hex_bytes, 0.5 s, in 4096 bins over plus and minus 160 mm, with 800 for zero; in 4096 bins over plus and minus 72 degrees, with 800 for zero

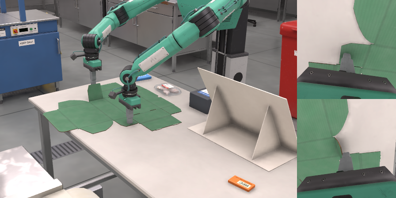R -269 679 1868, 2 100 -3, -55 3 83, 0. L -76 745 1569, 0 100 0, -54 0 84, 0. Base. Camera 759, 0 38 93, 100 -1 0

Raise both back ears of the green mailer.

7FB47B9649847FF7FCFFF8037DE7B9800800800FFF800800800
